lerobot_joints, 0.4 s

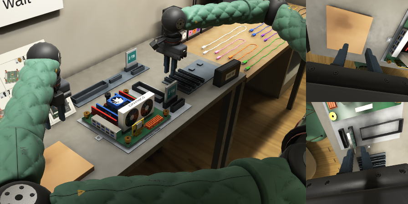R joints 94 48 -86 117 -85 94 -18, 681 -165 153, 0 0 -100, 100 -5 0, 20. L joints 106 57 -100 105 -81 91 -136, 757 337 175, 0 0 -100, -6 -100 0, 42. Torso joints 623. Camera 50 830 823, 48 -67 -57, -80 -60 3
{"right_j1.pos": 93.8, "right_j2.pos": 47.9, "right_j3.pos": -86.1, "right_j4.pos": 116.8, "right_j5.pos": -85.2, "right_j6.pos": 94.3, "right_j7.pos": -17.8, "right_grip.pos": 18, "left_j1.pos": 106.1, "left_j2.pos": 57.4, "left_j3.pos": -100.2, "left_j4.pos": 105.4, "left_j5.pos": -80.9, "left_j6.pos": 90.6, "left_j7.pos": -136.2, "left_grip.pos": 39, "t1.pos": 623.3}

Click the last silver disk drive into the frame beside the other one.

{"right_j1.pos": 93.9, "right_j2.pos": 46.4, "right_j3.pos": -85.2, "right_j4.pos": 105.1, "right_j5.pos": -85.7, "right_j6.pos": 96.1, "right_j7.pos": -27.8, "right_grip.pos": 25, "left_j1.pos": 106.1, "left_j2.pos": 57.4, "left_j3.pos": -100.2, "left_j4.pos": 105.4, "left_j5.pos": -80.9, "left_j6.pos": 90.6, "left_j7.pos": -136.3, "left_grip.pos": 39, "t1.pos": 623.4}
